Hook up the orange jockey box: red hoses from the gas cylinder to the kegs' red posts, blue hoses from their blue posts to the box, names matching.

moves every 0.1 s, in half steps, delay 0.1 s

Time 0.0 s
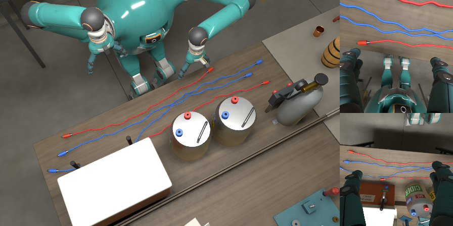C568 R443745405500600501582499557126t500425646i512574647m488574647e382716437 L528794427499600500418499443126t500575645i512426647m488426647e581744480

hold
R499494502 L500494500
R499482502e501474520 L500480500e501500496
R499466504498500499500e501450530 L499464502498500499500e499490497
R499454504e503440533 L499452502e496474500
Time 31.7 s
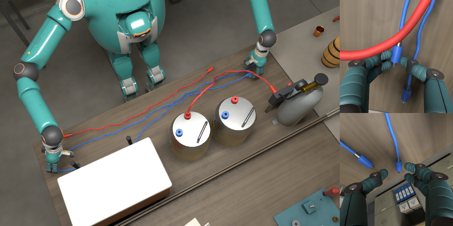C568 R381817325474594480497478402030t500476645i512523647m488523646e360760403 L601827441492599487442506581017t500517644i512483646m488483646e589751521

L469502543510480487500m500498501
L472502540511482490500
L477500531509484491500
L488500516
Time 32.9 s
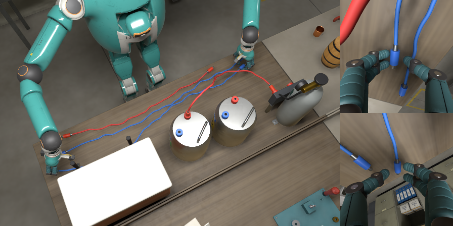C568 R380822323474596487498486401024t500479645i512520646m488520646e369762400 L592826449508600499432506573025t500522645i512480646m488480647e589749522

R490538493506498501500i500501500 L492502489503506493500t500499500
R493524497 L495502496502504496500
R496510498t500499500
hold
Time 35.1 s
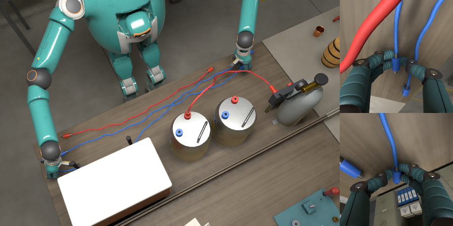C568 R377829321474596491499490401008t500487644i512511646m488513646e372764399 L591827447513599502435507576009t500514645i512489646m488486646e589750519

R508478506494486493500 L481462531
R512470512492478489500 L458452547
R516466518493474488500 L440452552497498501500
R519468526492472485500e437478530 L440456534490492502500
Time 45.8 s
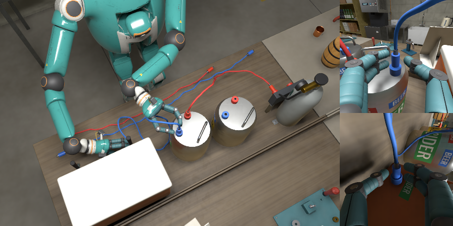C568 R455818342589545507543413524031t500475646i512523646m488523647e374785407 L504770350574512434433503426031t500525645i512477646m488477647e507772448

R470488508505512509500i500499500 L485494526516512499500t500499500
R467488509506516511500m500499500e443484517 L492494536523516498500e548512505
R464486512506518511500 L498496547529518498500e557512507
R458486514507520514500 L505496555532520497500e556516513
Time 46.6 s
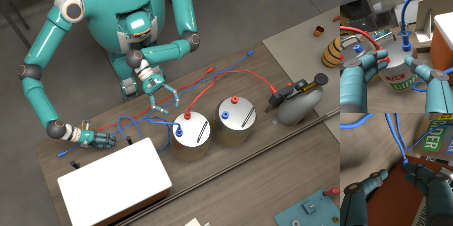C568 R437812346579561489562421503030t500476645i512523646m488523646e350775416 L504769372555537425417529453030t500524645i512477646m488476647e529780454

R456492514507520514500 L540508574529518498500e557514529
R464494510506516511500 L535508561523514498500
R472498507505512509500 L531508548518512500500e565474517
R475496506503510508500 L531506543515510501500e593426513
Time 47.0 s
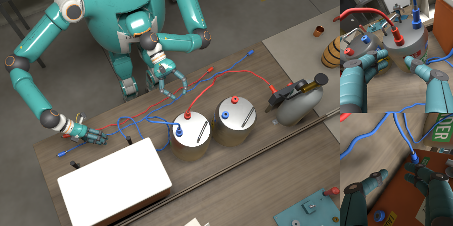C568 R427811348570569481568428490030t500476645i512523646m488523646e343768420 L512771387546550427412537471030t500524645i512477646m488476647e543780460

R470494508504514511500 L542510555521510499500e598426526
R461496513505518513500 L555516572527514499500e586460547
R455496512507520514500 L559516581529518500500e583480563
R454498509507522514500 L564520581529518500500e586468576
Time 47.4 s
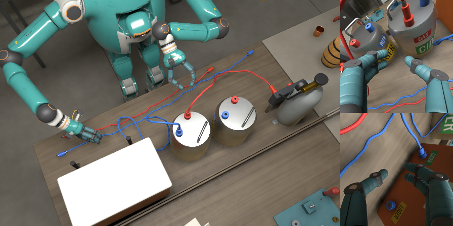C568 R419810350561575476573434480030t500476645i512523646m488523646e337759423 L522773400539561431410542487030t500524645i512477646m488476647e563769470

R455498507507522514500 L567522578528518498500e591444589
R457498506506522516500 L566522575527518499500e587426601
R457500506506522516500 L566524575529518500500e572436609
R458500505507522514500 L569526574527516499500e555460614
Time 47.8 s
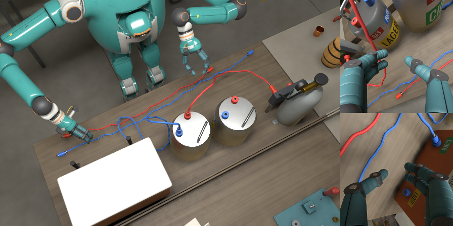C568 R409810351548583470575444464030t500476645i512523646m488523646e334749426 L536779418530574440410544508030t500524645i512477646m488476647e582756492

R459500503508522515500 L570526573527516499500
R463504503508520515500 L569530570527518499500
R465504499506520516500 L571530569527518499500e520474613
R466504497506522516500 L571530569527518499500e511470609
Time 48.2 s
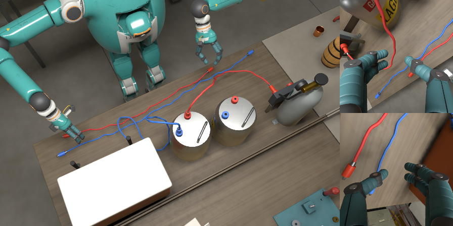C568 R400810352533589468573455449030t500476645i512523646m488523646e333744427 L551785434524584452414541529030t500524645i512477646m488476647e589750518

R470502497506522516500 L571532564527518499500
R471506495507522514500 L574534564528518498500
R475508493507522514500 L575536562528520498500
R477510493506522516500 L572538558528520498500
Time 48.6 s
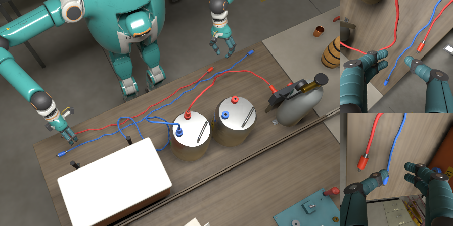C568 R393811351517593469568466435030t500476645i512523646m488523646e335744425 L567793449519593467420534549030t500524645i512477646m488476647e588740537

R480508491506522516500 L572540554529520498500
R483510490507522514500 L571540551529522498500
R488512488507522514500 L566538547529522498500
R491514487506522516500 L563538541530522497500
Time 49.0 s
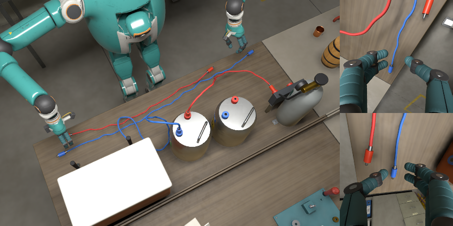C568 R389814349502596472560477423030t500476645i512523646m488523646e339749420 L583802461516598485429522567030t500524645i512477646m488476647e587736543

R495516487506520516500 L558540532529520496500
R497514488505518513500 L553540527526518497500
R499514488506518511500 L549542518519512498500
R502512490505516509500 L542544509
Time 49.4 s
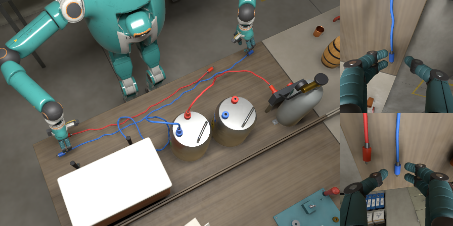C568 R387817346487596477549486414030t500476645i512523646m488523646e345755414 L596811468517598503440508580030t500524645i512477646m488476647e588742541

R503510493504510506500 L530534503
L513514501500500500500
R499500502499500502500
L498500499
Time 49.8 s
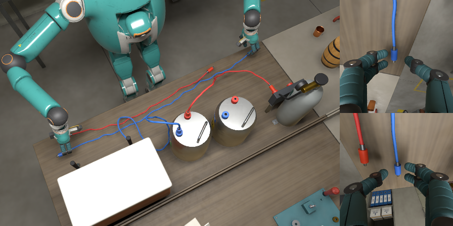C568 R388818345482596480544490411030t500476645i512523646m488523646e347757412 L601816469517598504441507581030t500524645i512477646m488476647e588744540

Lm500501500
R496508494t500502500i500499500m500499500 L504510497t500498500i500501500m500502500
R489520486500498500500t500508498i500494499m500494499 L509524495499498497500t500491498i500506499m500507499
R486534482t500502500i500498500m500498500 L511536496501496498500t500497500i500502500m500502500
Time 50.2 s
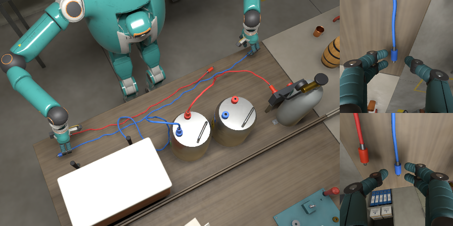C568 R387820344482596480545490411029t500477645i512522646m488522646e348758412 L601818469517598504441507580029t500523645i512477646m488478647e588746540

R487542485500498500500t500508497i500493498m500493498 L512542499t500491497i500507498m500507498
R492538489t500499501i500501501m500500501 L509538500t500502501i500500501m500499500
R494526493t500504499i500497499m500497499 L506526501498500499500
R497512496t500496502i500502501m500503501 L502512501
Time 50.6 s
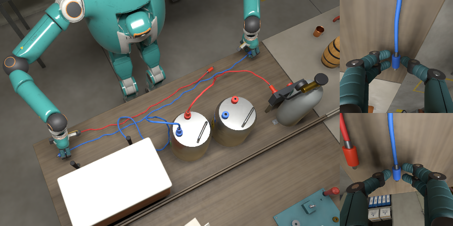C568 R384828342482596480546490412019t500482644i512518646m488518646e349761412 L603826468518598505440507579019t500518644i512481646m488482646e588751538

Lm500499501
R500502500i500502501 L500502500
hold
Rt500500501i500500501m500500501 Li500501500m500501500
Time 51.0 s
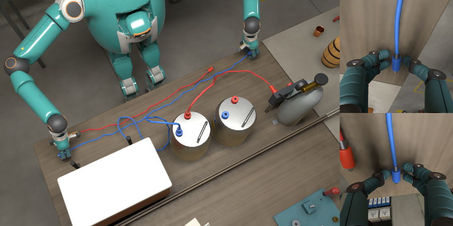C568 R384829341482596480546490412022t500480645i512520647m488520647e349762412 L604827469518598504440507579023t500520645i512480647m488480647e588751538

Rt500504500i500495500m500496500 Lt500496501i500505500m500505500
Rm500495500 L502500501m500505500
Rt500505501i500494500m500494500 Lt500496500i500505500m500505500
Rt500504500i500495500m500495500 L502502501t500494500i500506500m500505500
Rt500504500i500495500m500495500 Lt500494500i500505500m500505500
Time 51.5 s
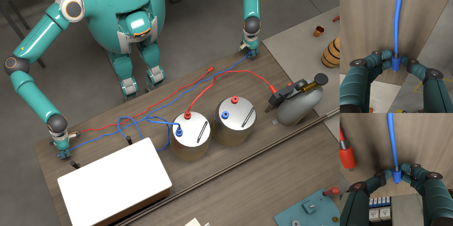C568 R384829342481596480546490412013t500484646i512514647m488515647e349762412 L604827469518598505440507579014t500516646i512486647m488485647e588751539

Rt500500499i500494500m500499500 Lt500499500i500506500m500501500
Rt500506498i500496498m500495498 Lt500498499i500502499m500503499
R500502500t500516493i500489495m500488495 Lt500488495i500508496m500510496
Rt500525488i500483492m500482492 Lt500477489i500516492m500518492
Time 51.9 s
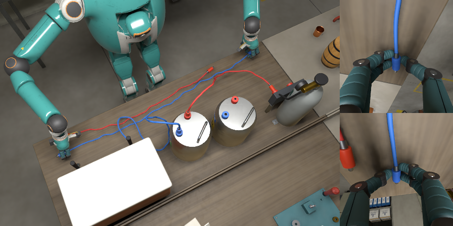C568 R384829341482596480546490412010t500485645i512512647m488514647e349762412 L604827469518598505440507579011t500515646i512488647m488486647e588750539

Rt500525487i500481491m500480491 Lt500472485i500520490m500522490
Lt500474486
hold
Rt500521489i500483492m500482492
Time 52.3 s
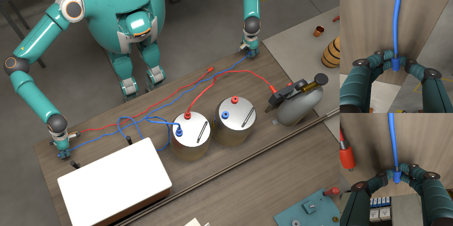C568 R384829341482596480546490412009t500487645i512512646m488514647e349762412 L604827469518598504440508579009t500513645i512488646m488486647e588750539

Rt500517492i500487494m500486494
hold
R500492500499496502500 L499488502496498505500
R500480500500488504500 L497470505489494510500
R503466499501480507500 L493448506480492515500
R504462500505476509500 L486434502474492519500
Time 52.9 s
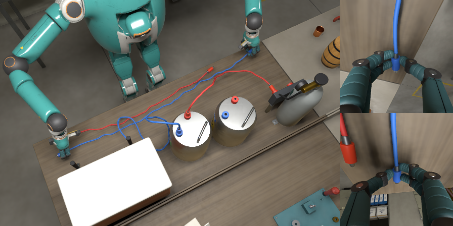C568 R384825341481596478554492416009t500487645i512512646m488514647e348759412 L603821469511599497436510576009t500513645i512488646m488486647e587744544

R506464501505474509500 L479424492471490519500
R509468500504472511500 L473422483470490521500
R512472499504470511500 L468420474469490523500
R512476497504470511500 L467422467469490523500
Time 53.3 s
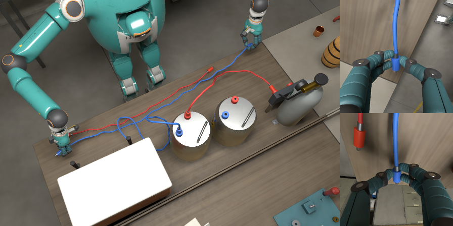C568 R386817341478595477571499429009t500487645i512512646m488514647e349756411 L597803466497597474429516568009t500513645i512488646m488486647e582726551

R514482498504470511500 L464424454470490521500
R517486497504470511500 L460424444470490521500
R518490495504470511500 L459428437472490522500
R518492495504472511500 L461432433472490522500
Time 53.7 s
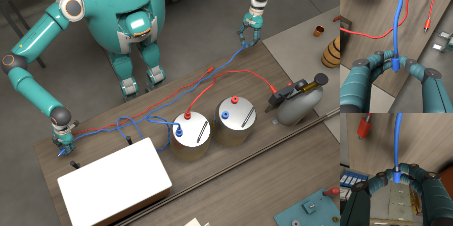C568 R390814340476594474585507448009t500487645i512512647m488514647e351755409 L588786453485587453421518559009t500513645i512488646m488486647e580719552

R520496496504472511500 L462438427472490522500
R521498497504470511500 L460440420473492520500
R521502497504470511500 L462446416474492519500e526554473
R520504494504470511500 L464448412474492519500
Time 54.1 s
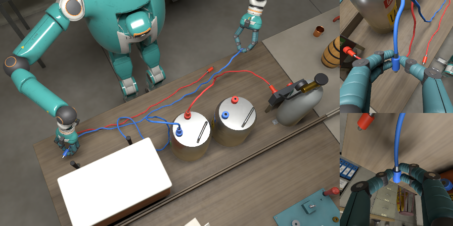C568 R394813339475592471594516469009t500487645i512512647m488514647e353755407 L579772436476572435415516549009t500513645i512488646m488486647e584728548

R521504492504470511500 L465452410474492517500
R520508494505470509500 L466460409474490517500
R519508493503470508500 L466462407474490517500
R518508491502470510500 L467464405474492519500
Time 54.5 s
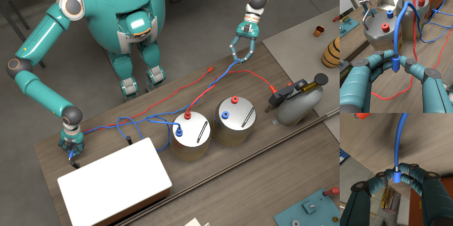C568 R399814338475591467597523492009t500487645i512512647m488514647e356756406 L571762415473555421409513540009t500513645i512488646m488486647e589740535

R520508490504472511500 L468468403474492519500
R520508490504472511500 L471476402474492517500
R516510490504470511500 L471480398474490519500
R514510489504470511500 L469484397473490520500e492540419
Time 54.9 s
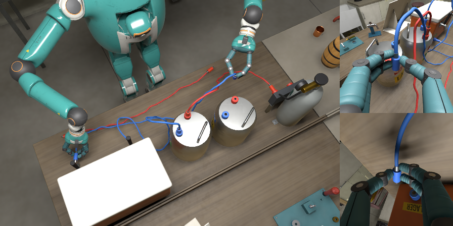C568 R403816335475590464594531514009t500487645i512512647m488514647e359757404 L564755393472535411406507533009t500513645i512489646m488486647e589751518

R515508487504470511500 L471490398474492517500
R513508486504472511500 L473500397478492514500
R509506486503476508500 L477506408485494508500
R508506488502478505500e506494496 L482514425
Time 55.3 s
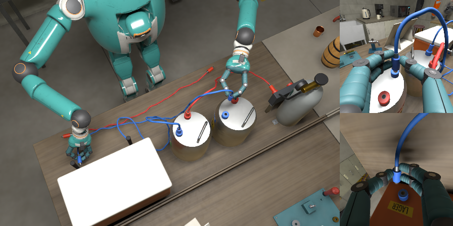C568 R406818332476589462586537534009t500487645i512512647m488514647e361757402 L558754371473518405404501528009t500513645i512489646m488486647e584759499

R505504494500484504500 L489512453
R501500498 L497504483
Rt500518492i500485494m500485494 L501504498
Rt500520490i500483493m500483493
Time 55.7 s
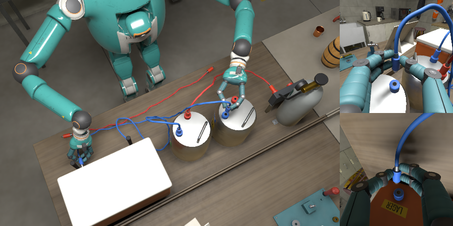C568 R407819332477589460583539540009t500487645i512512647m488514647e362757402 L556756364474517405404501527009t500513645i512489646m488486647e581761493

Rt500522488i500481491m500481491
Rt500524487i500480491m500480491
L502500501499500502500
L502502501
